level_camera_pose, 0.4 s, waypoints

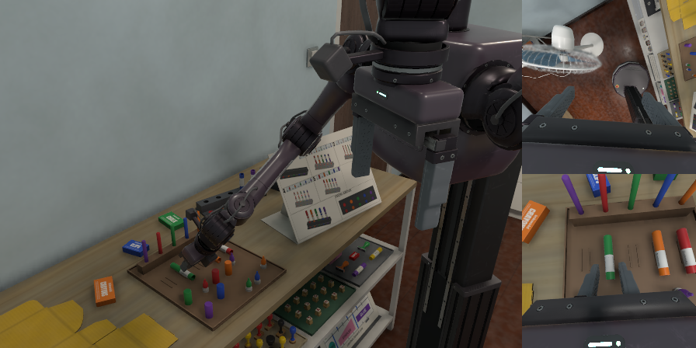R -209 786 1027, -46 80 39, 65 0 76, 31. L 136 230 428, 0 100 0, -34 0 94, 110. Base. Camera 1647, -1 44 90, 100 1 0
R448696507454580539565500576031 L534558357500600500466500594110 B500500500

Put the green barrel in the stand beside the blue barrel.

R448705507454580539565500576031
